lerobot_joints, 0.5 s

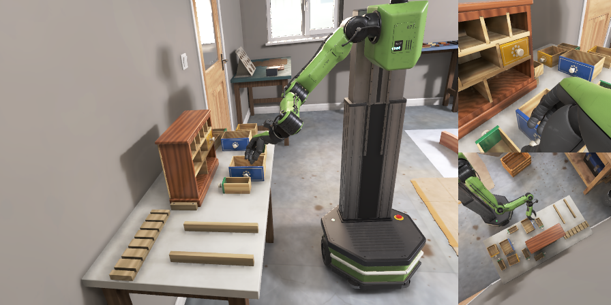R joints 5 46 83 -108 157, 355 -614 127, 23 -52 -82, -92 -39 -1, 25, tips 15 27 124, 21 67 126, 4 67 126, -13 68 122. Torso joints 770. Base. Camera 1426 -553 663, -90 -12 -42, -8 99 -11
{"j1.pos": 5.1, "j2.pos": 45.9, "j3.pos": 82.8, "j4.pos": -108.0, "j5.pos": 156.5, "grip.pos": 26, "thumb_x.pos": 15.0, "thumb_y.pos": 27.0, "thumb_z.pos": 124.3, "index_x.pos": 21.3, "index_y.pos": 66.7, "index_z.pos": 125.6, "middle_x.pos": 3.7, "middle_y.pos": 66.8, "middle_z.pos": 125.6, "ring_x.pos": -12.9, "ring_y.pos": 67.6, "ring_z.pos": 121.6, "t1.pos": 770.3, "forward.pos": 0.0, "left.pos": 0.0, "turn_left.pos": 0.0}

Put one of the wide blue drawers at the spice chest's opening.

{"j1.pos": 6.1, "j2.pos": 46.4, "j3.pos": 78.8, "j4.pos": -113.7, "j5.pos": 169.2, "grip.pos": 26, "thumb_x.pos": 15.1, "thumb_y.pos": 26.4, "thumb_z.pos": 125.1, "index_x.pos": 20.5, "index_y.pos": 67.1, "index_z.pos": 125.6, "middle_x.pos": 3.7, "middle_y.pos": 66.8, "middle_z.pos": 125.6, "ring_x.pos": -12.9, "ring_y.pos": 67.6, "ring_z.pos": 121.6, "t1.pos": 770.3, "forward.pos": 0.0, "left.pos": 0.0, "turn_left.pos": 0.0}
